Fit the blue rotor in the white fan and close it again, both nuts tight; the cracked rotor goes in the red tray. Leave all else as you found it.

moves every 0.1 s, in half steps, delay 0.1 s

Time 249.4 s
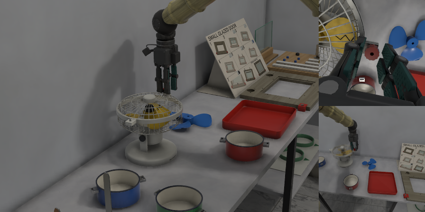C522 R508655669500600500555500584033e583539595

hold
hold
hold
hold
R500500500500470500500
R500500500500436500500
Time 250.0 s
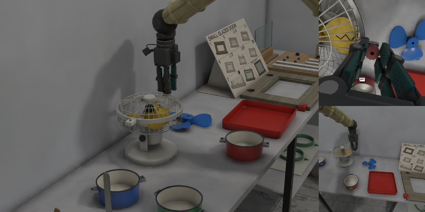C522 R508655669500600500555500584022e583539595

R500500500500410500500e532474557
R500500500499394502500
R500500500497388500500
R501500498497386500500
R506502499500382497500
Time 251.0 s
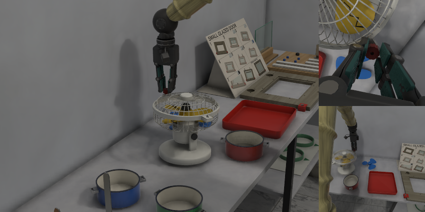C522 R508655668500600498403500524022e602532633

R498500509504384501500
R498500506503386502500
R496500505502386504500e534522574
R495500506502386504500
R494500505499384504500
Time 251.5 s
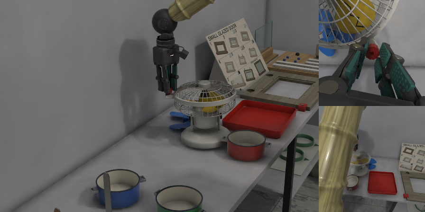C522 R509655669502600500433501425022e610537652

R493500502499384504500e531534572
R493500499498386506500
R494498501496386505500
R494498498495386504500e527544564
R494500495495386504500
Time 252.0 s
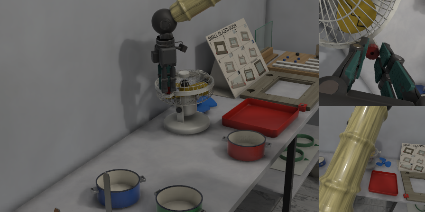C522 R509655670502600502535501406022e615546669

R495500494496384502500
R501500498501498498500
hold
hold
R503500500
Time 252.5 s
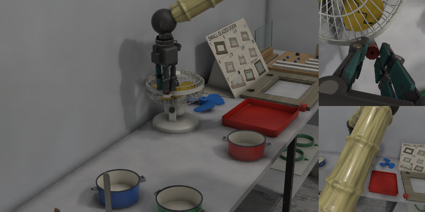C522 R508655670501600502557501418022e617548672

hold
R503500500500508500500
R503500500500522500500
R503500500500536500500
R503500500500546500500
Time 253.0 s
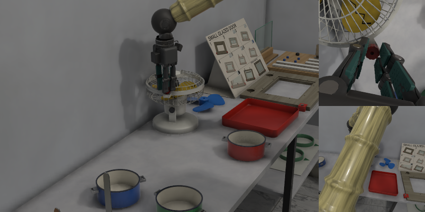C522 R508655670501600501544500410022e616547670

R503500500502550501500
R504500498503552500500e493484477
R504500498501552498500
R504500498500550500500
R502500497502550501500
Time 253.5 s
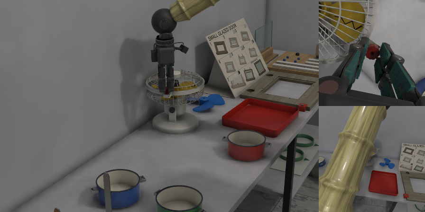C522 R508655670501600501504500400022e615544666

R502500497503552500500
R502500497501552498500
R504500495501552498500
R504500495501552498500
R504500495500552500500e489486471
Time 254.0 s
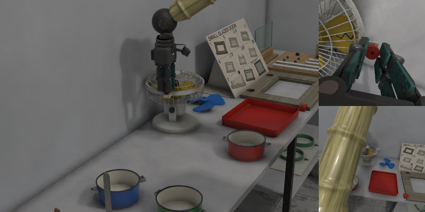C522 R508655670500600500453500411022e611538656

R502500497500552500500
R502500497500552500500
R501500496500548500500
R502500494500542500500
R502500494500532500500
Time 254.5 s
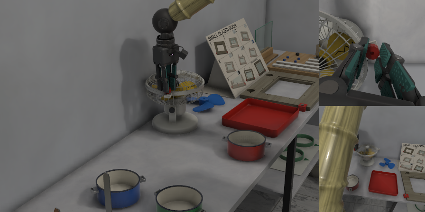C522 R508655670500600500420500440022e609535648

hold
hold
R501500496498504499510
hold
hold
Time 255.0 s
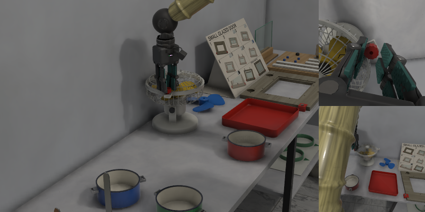C522 R508655670500600501416500445033e608534647

R503502500
R504502501500506500500e504502505
R503496500500530500500
R501490498500558500500
R500490497500586500500
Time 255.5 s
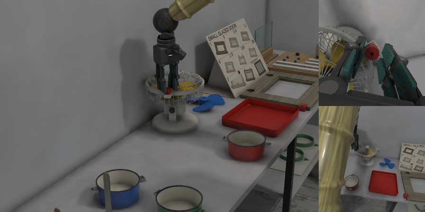C522 R509655670500600500409500459033e608534646

R500492497500604500500
R500496500500612500500e468490424
R500498500501614498500
R501498498503612500500e464498422
R501498496503614500500
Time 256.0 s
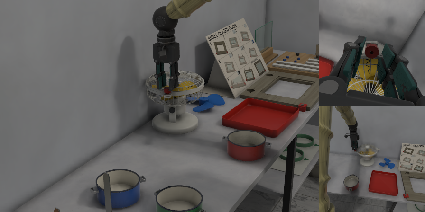C522 R508653670500600500423500564033e598531622

R502498497502614501500
R500498500502612501500
R500500500501612498500e464520429
R501502498501612498500
R501504498503598500500
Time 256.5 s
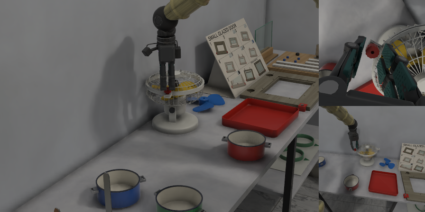C522 R509653669501600500509500600033e590534606

R500508500502578501500
R500508500500546500500
R502504501500516500478
hold
hold
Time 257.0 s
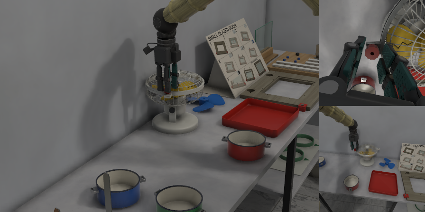C522 R509654669500600500555500583030e584539595

hold
hold
hold
R500498497500482500500
R498498499500462500500
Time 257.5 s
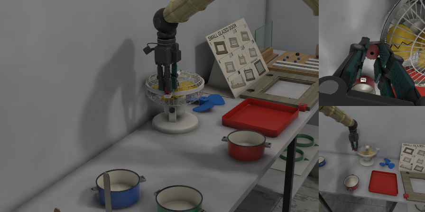C522 R509654669500600500553500585021e584539595

R500498500500444500500
R501498498498430499500e526480548
R501498498498422499500
R501498498497420500500
R500498497497420500500
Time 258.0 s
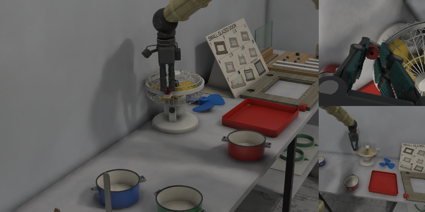C522 R509654670501600501495499600020e589535604

R500498497497422500500
R498498499497422500500
R498498499497422500500e528490565
R498498499497424500500
R498498499496422499500
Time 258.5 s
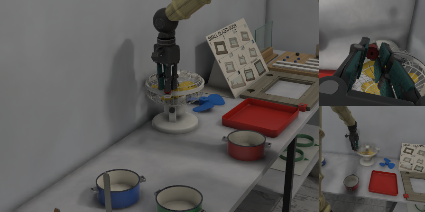C522 R509654670500600501429499570020e596531618

R498498499496422499500
R498498499497422500500
R498498499498422499500e527506559
R498498499498424499500
R498498499497438500500
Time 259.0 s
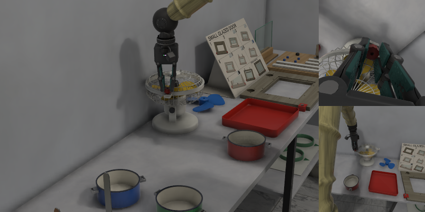C522 R509654670501600501400501503020e603531634

R498498499497456500500
R498498499499476502500
hold
hold
R498498499500470500500
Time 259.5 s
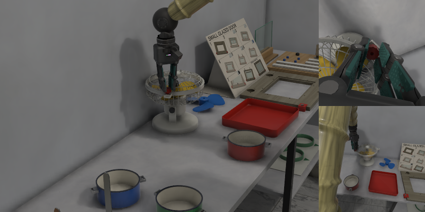C522 R509654670501600500403501475020e606533641

R498498499500438500500
R498498499497412500500e528518565
R498498499497396500500
R498498499497388500500
R498498499497386500500e530534576
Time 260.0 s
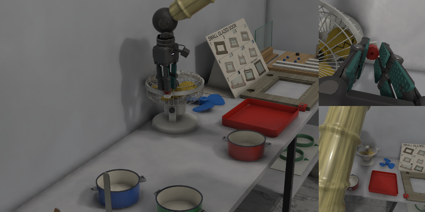C522 R508655670501600501454501411020e612538656

R500496497497386500500
R500496497497388500500e527540569
R500496500497388500500
R500496500497386500500
R500496500498386499500e518546555
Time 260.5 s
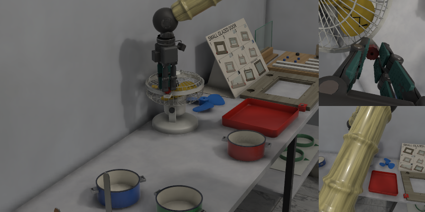C522 R509655670500600501548501412020e617546670

R500496500498388499500
R500496500497390498500
R500496500498390499500
R500496500498390499500e511542539
R500496500498392499500
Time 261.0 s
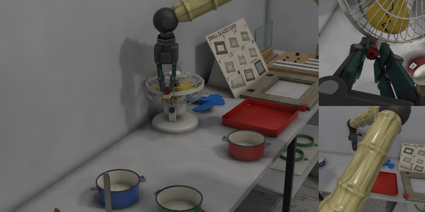C522 R509655670500600501600500499020e621557682

R502496501498392499500
R498496499500394500500e506534525
R500496500500394500500
R500496500498394499500
R500496500498404499500e501528518
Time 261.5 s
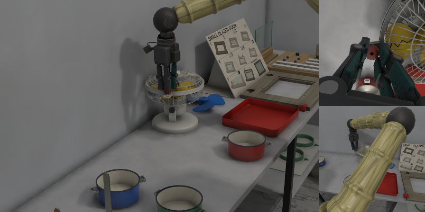C522 R509655670500600500554500584020e623567690

R498496499500416500500
R500496500500442500500
R500496500500474500500
R498496499500494500500
hold
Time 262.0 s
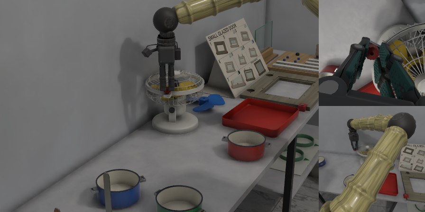C522 R509655670500600500502500600020e624571693

hold
R500496500500500500513
hold
hold
hold
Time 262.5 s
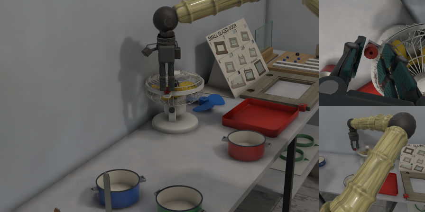C522 R509654670500600500502500600033e624571693

R500498497500518500500e498500499
R500496497500546500500
R501494498500570500500
R501492498500590500500e499474484
R501492498500602500500e499472482
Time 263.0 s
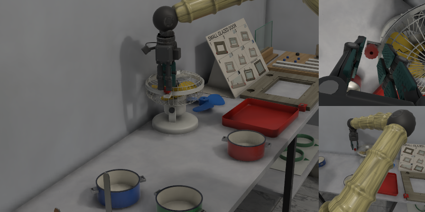C522 R509653670500600500541500591033e623569692

R501494498502604501500e496468479
R500496497502604501500
R500498497500606500500
R500498497500606500500e492468471
R501498498501608498500
